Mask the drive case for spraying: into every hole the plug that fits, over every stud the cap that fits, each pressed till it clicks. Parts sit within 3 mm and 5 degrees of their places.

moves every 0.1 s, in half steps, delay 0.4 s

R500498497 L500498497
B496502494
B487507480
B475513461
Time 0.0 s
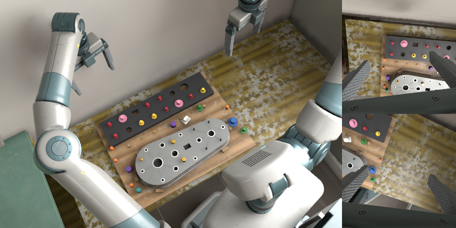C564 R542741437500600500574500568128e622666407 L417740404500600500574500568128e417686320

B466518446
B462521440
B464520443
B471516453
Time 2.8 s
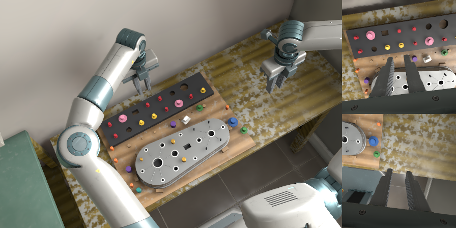C564 R564761398501600500588499548028e640667374 L455768406500600500587500548022e425698326

R450604464e431562575 L505614494
R457594469e430548561 L507600495
R467574477e440534544 L504578495
R477552482e461534535 L504554495
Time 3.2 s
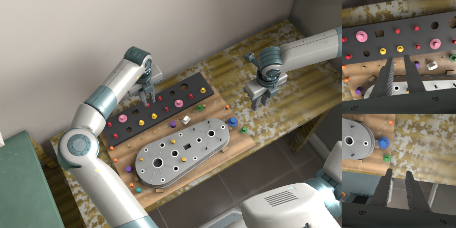C564 R554780391501600500588499548028e629675387 L457789405500600500587500548022e422708328

R486528488501500502500e482528523 L502530496
R495512493
hold
hold
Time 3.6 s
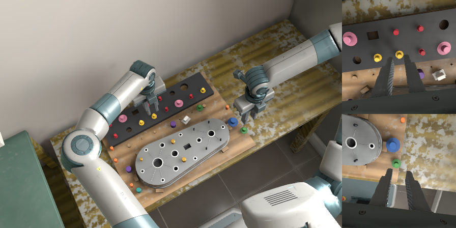C564 R547793387501600500588500548028e619681395 L457803404500600500587500548022e421715330

hold
hold
hold
R499498496 L498496497
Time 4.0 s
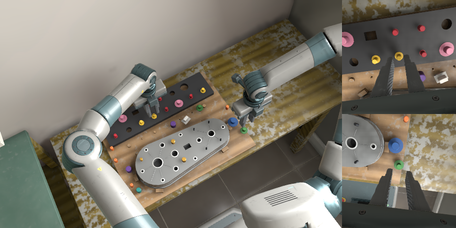C564 R547795386500600500588500548028e619683397 L458805404500600500587500548022e421716330

R499496496
hold
hold
L500498497
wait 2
L500516497
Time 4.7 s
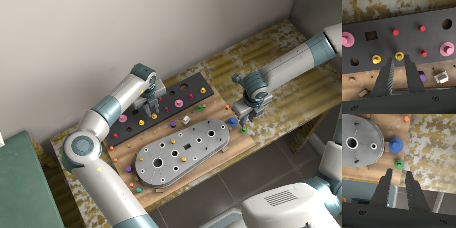C564 R547795386500600500588500548028e619683397 L458805404500600500587500548022e421716330

L502534499
L502544499
L502538499e507520510
L500524497
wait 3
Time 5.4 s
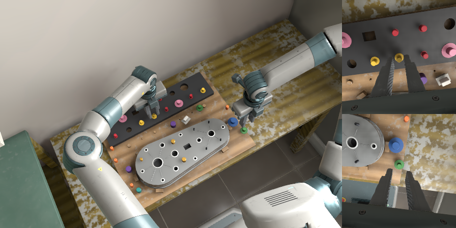C564 R547795386500600500588500548028e619683397 L458810404500600500587500549022e421720331

hold
L500498497500500500478
hold
hold
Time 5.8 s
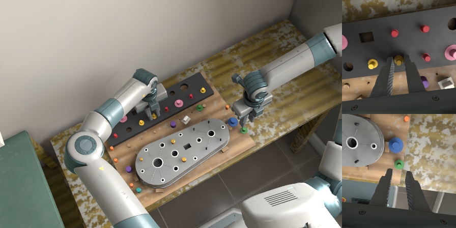C564 R547795386500600500588500548028e619683396 L458812404500600500587500548022e422720331

hold
L499486498
L499464498
L502444489
L507434468
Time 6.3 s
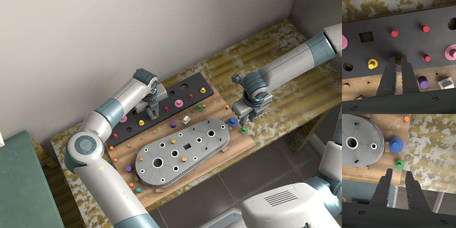C564 R547795386500600500588500548028e619683396 L458812404500600500587500548010e422720331

L516436443
L524446415
L527460398
L529472387e461462447
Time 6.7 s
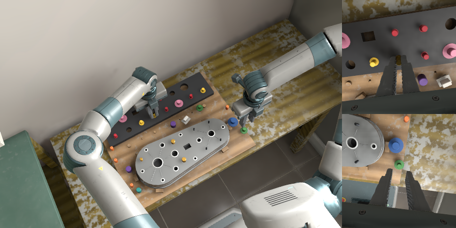C564 R547795386500600500588500548028e619683396 L458807404500600500587500549010e421716329

L529480387e466466451
L527486396e472470456
L524492412e479480466
L518496434
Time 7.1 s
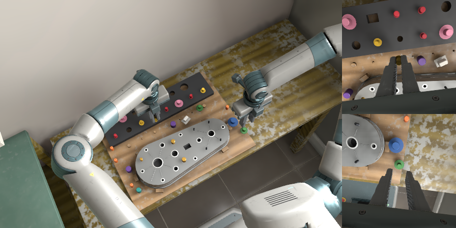C564 R547795386500600500588500548028e619683396 L462799391500600501587500548010e415708321

L511498456
L506498477
hold
hold
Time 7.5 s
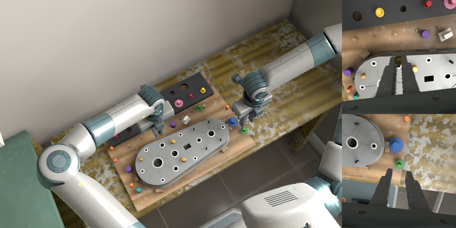C564 R547795386500600500588500548028e619683397 L466797375500600501587500548010e411703314

hold
L500518497
L500534497
L500542497
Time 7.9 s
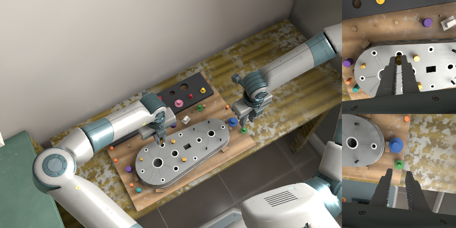C564 R547795386500600500588500548028e619683397 L467797371500600500587500548010e410703313

L499536498
L500528497
L500522497
L500526497
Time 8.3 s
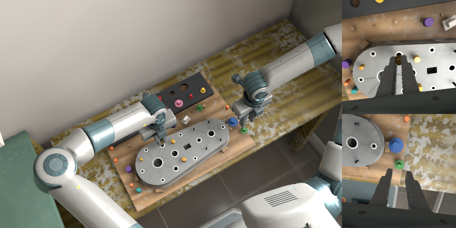C564 R547795386500600500588500548028e619683397 L467801371500600500587500548010e410706314

L499532498
L499538498e500524510
L499542498e505522514
L499544498e505522514
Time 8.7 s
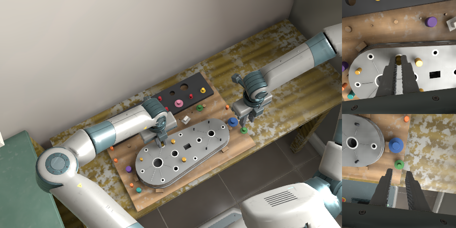C564 R547795386500600500588500548028e619683397 L467805371500600500587500549010e409708315

L500536497e502522510
L500524497e497516502
L500510497e497508500
L500502497
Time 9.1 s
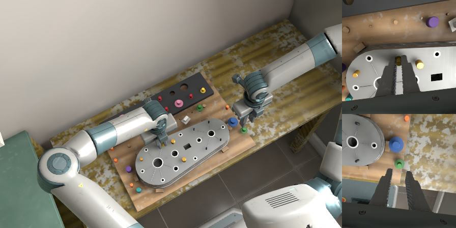C564 R547795386500600500588500548028e618683397 L467807371500600500588500548011e410709316

L500496497
hold
hold
hold
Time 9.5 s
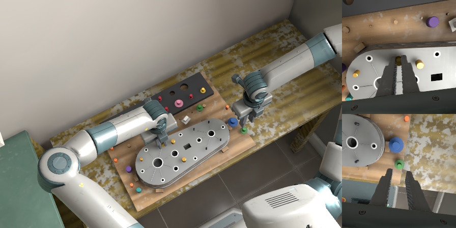C564 R547795386500600500588500548028e618683397 L467807371500600500587500548010e410709316

hold
hold
L500496497500500500512
hold
hold
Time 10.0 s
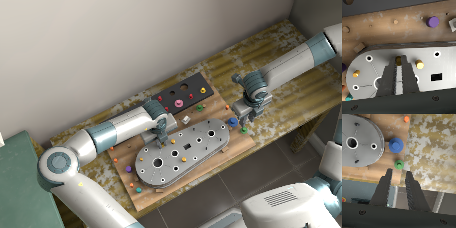C564 R547795386500600500588500548028e619683397 L467807371500600500587500549010e410709316

L499498498
R502500499 L499486498
R506498501 L499464498
R511498505 L484446499
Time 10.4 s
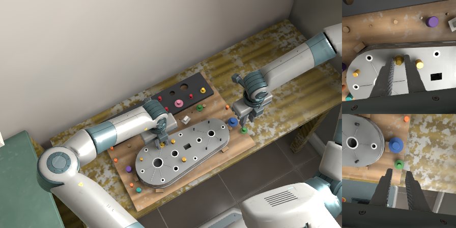C564 R547795386500600500588500548028e619683397 L467807371500600500587500548022e410709316

R517498507 L457440498
R521498510 L421450499
R524500513 L391466498e457498438
R525500514 L372484499e451510434
R526500513 L362496498e455514436
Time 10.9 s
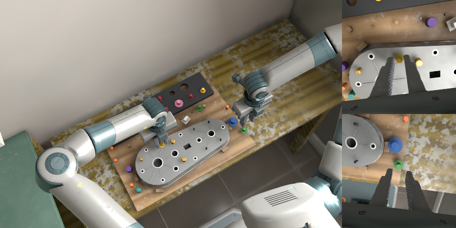C564 R548795387500600500588500548028e621683396 L466801371500600500587500548022e408705313

R529498514 L361508500
R529498514 L362516498
R526498513 L370524498
R524500513 L384532498
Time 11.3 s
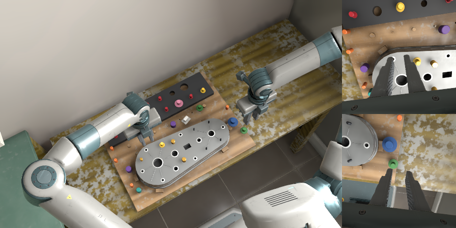C564 R552795389500600500588500548028e626685395 L449796371500600500587500549022e401706302

R520500511 L408538498
R516500509 L438536499
R512500504 L466528497
L484516499
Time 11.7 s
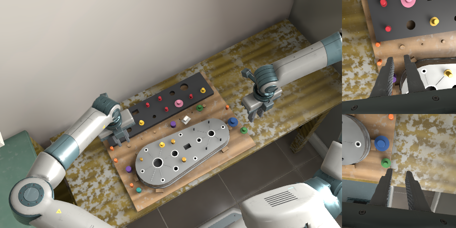C564 R556795392500600500588500548028e632687394 L426799371501600500587499548022e395711293

hold
hold
hold
hold
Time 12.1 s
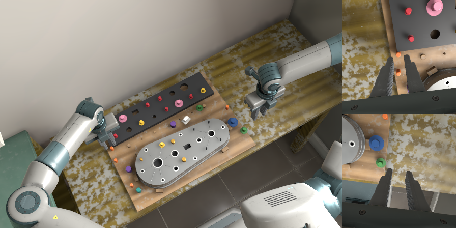C564 R559795393500600500588500548028e634688393 L416805371500600500587500549022e393715292

hold
L503498498e502496503
Le503494505
hold
L502498499
hold
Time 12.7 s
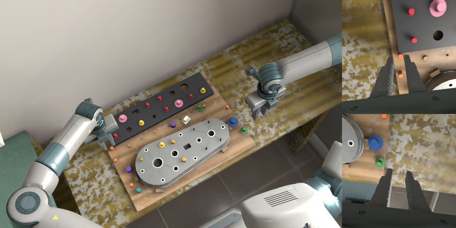C564 R559795393500600500588500548028e634688394 L416805371500600500587500549022e393715292

hold
L501518502
L502536503
L504548502
L503544500
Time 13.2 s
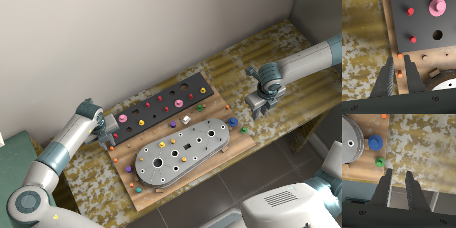C564 R559795393500600500588500548028e634688394 L416805371500600500587500549022e393714292

L502528499
hold
hold
hold
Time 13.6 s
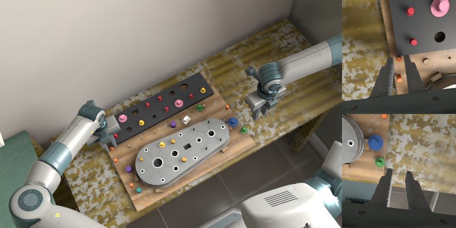C564 R559795393500600500588500548028e634688394 L416812371500600500587500548022e393718294

hold
L500498497500500500478
hold
hold
hold
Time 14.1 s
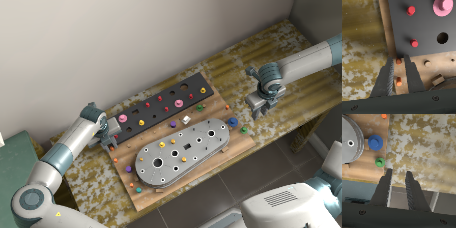C564 R559795393500600500588500548028e634687394 L416814371500600500587500549022e393719294

L500486500
L500464500
L513442501
L536430499
L568432499e519456516
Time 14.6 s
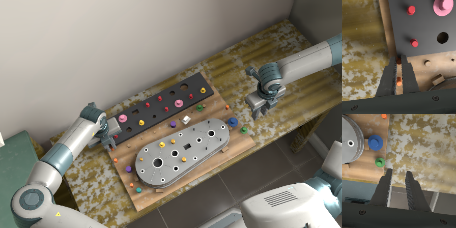C564 R559795393500600500588500548028e634688394 L416814371500600500587500548011e393719294

L598440500e526456531
L618452501e533460543
L630464502e538464551
L633472502
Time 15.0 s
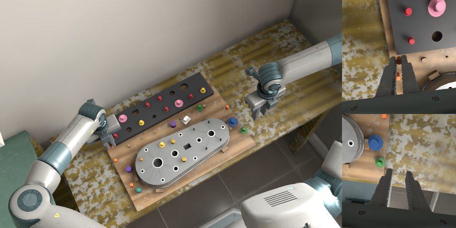C564 R559795393500600500588500548028e634688394 L419805372500600500587500549011e394714294

L635480501
L635484501
L635488501e555480569
L636492500e562480571
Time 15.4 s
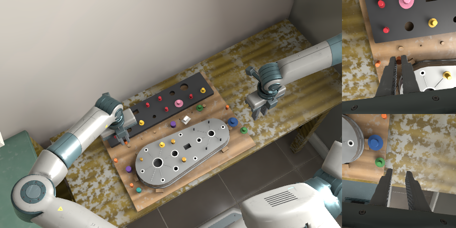C564 R559795393500600500588500548028e634688394 L438797372499600500587500549011e400707301

L636496500e567482572
L636498500e574486575
L635498501
L635498501
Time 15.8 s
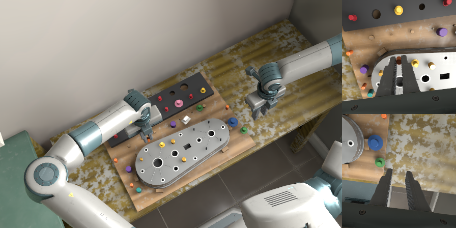C564 R559795393500600500588500548028e634687394 L460795373499600500587501549011e409703312

L635498501
L636498500e591494568
L636498500e600494567
L629498500e597494559
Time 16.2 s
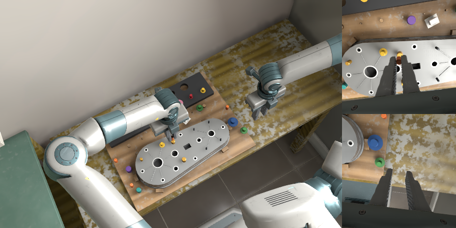C564 R559795393500600500588500548028e634687394 L483795373499600500587501549011e422700324

L619498500e591498551
L598500500
L573500500
L547498501
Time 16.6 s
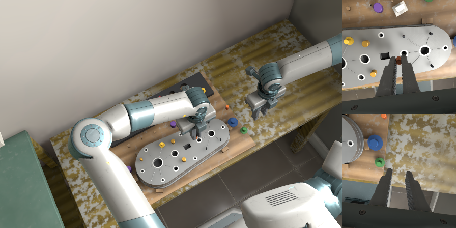C564 R559795393500600500588500548028e634687394 L505795374499600500587501548011e438698335

L525498497
hold
hold
L499498498
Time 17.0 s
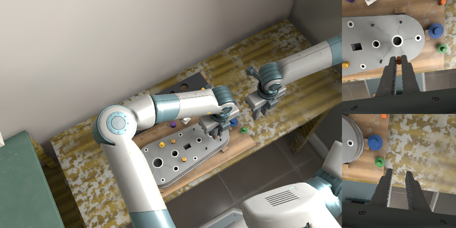C564 R559795393500600500588500548028e634687394 L521795374499600500587501548011e449698341

L499498498
hold
hold
L498498497
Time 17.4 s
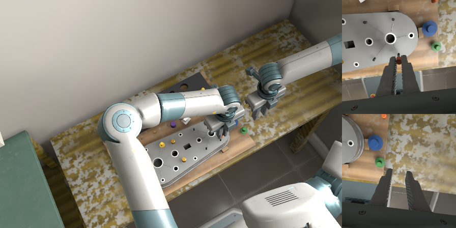C564 R559795393500600500588500548028e634687394 L523795374500600500587500548011e450698341

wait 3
L499508498
L497520500
L499528498
L499528498
L499522498
L499520496
L499522496
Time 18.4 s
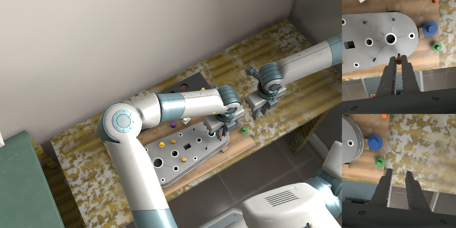C564 R559795393500600500588500548028e634687394 L523797374500600500587500549011e450700342

L499530498
L499534498
L499534498e506516508
R499498498 L498528497e505514507
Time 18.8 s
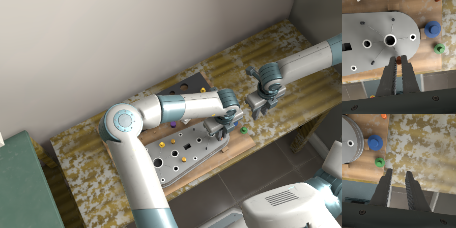C564 R559795393500600500588500548028e634687394 L523801374500600500587500548011e450703343

L499526498
L499516498
L499506498
L498498497
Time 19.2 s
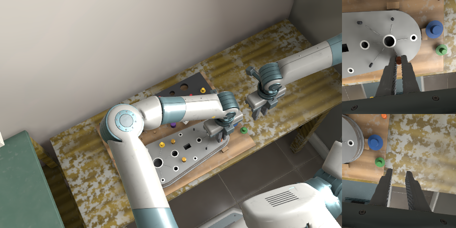C564 R559795393500600500588500548028e634687394 L523804374500600500587500549011e451703344

L498494497
hold
hold
L499494498
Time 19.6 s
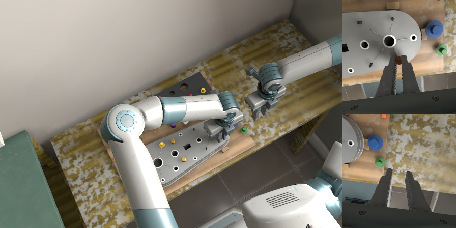C564 R559795393500600500588500548028e634688394 L523804374500600500587500548011e451704344

hold
hold
L499494498500500500519
hold
hold
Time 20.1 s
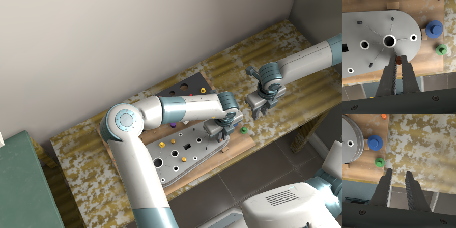C564 R559795393500600500588500548028e634687394 L523804374500600500588500548011e450703343

hold
R503498500 L499486498
R508498501 L499464498
R517498507 L503454505500508500500
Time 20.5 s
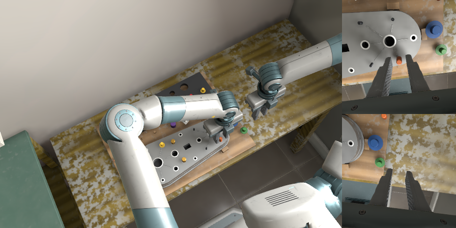C564 R559795393500600500588500548028e634687394 L523803374500600500587500548030e450703343

R525498512 L511466516500522500500
R533498516 L521484530500534500500
R538498520e548526488 L527498539500542500500
R542498522 L529502545502544499500
R543498524 L530506547502546499500
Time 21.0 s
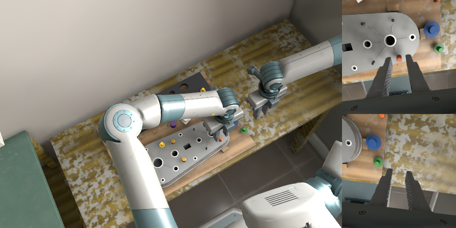C564 R561795394500600500588500548028e637688393 L523798375500600500589500545030e450701342

R543498524 L530506547502546499500e540528523
R542498522 L530510547500546500500
R544498521 L529512545501546502500
R545498522 L529516545503546500500
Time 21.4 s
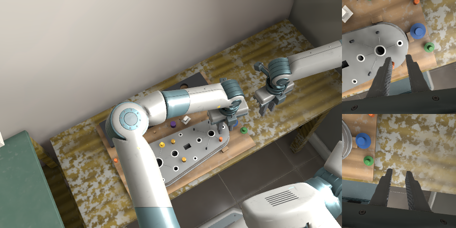C564 R568795398500600500588500548028e645692390 L528798383500600500598500522030e455705346

R542498522 L527520542502546499500
R538498520 L524524534502544499500
R530498515 L517524525502544499500
R524498510 L510522515502546499500
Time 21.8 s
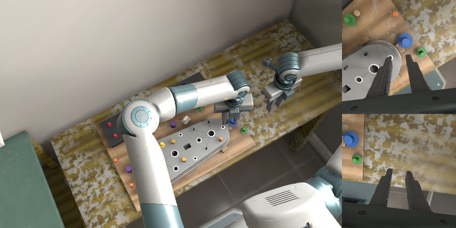C564 R575795402500600500588500548028e653696387 L533800391500600500600500496030e462710349

R516498506 L505514507502538499500
L501508502500524500500
hold
hold
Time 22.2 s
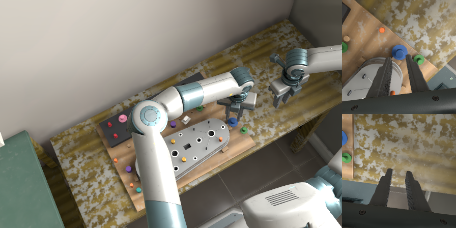C564 R581795405500600500588500548028e658699384 L536804396500600500595499470030e466716352

hold
hold
L500518497
L502538499
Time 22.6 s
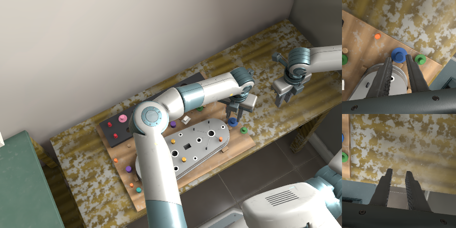C564 R582795406500600500588500548028e659700384 L537805396500600499592499460030e466718352

L502550499
L500546500
L499528498
hold
hold
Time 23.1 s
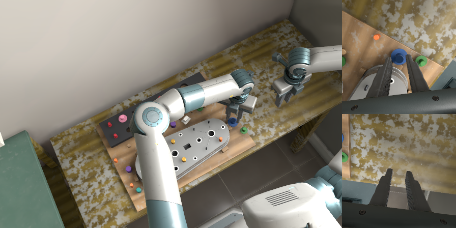C564 R582795406500600500588500548028e659700384 L537810396500600499592499460030e467721353

hold
L500498497500500500470
hold
hold
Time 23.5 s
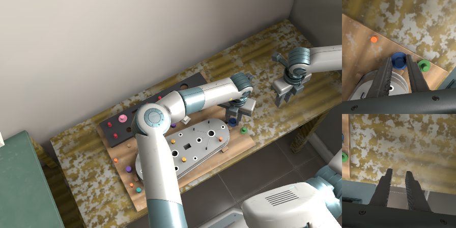C564 R582795406500600500588500548028e659700384 L537814396500600499592499460030e467723353

hold
L499494498
L499476498
L498450497503498500500
L495424496503490500500e496448491
L488410489500480500500
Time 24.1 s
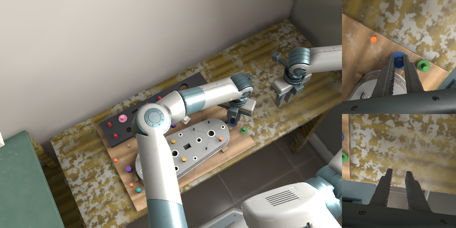C564 R582795406500600500588500548028e659700384 L537814396500600499592500460019e467723353

L462416477500470500500
L437434461500466500500
L409460446500466500500
L395480437499466498500
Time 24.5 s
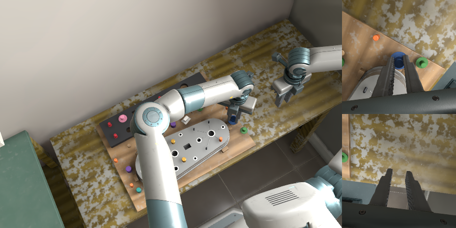C564 R582795406500600500588500548028e659700384 L536806396500600501593500463019e466716352

L388492434497466500500e394476449
L387498432497466500500e396478446
L387498432498466501500e400478440
L386498431498466501500e401482435
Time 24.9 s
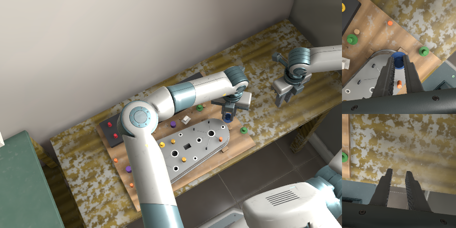C564 R582795406500600500588500548028e659700384 L526796390500600501598500481019e452708346

L386498431498468501500e402486429
L386498431498468501500e404490425
R499496498 L386498431498468501500e405492420
L387498432500466500500e409494415
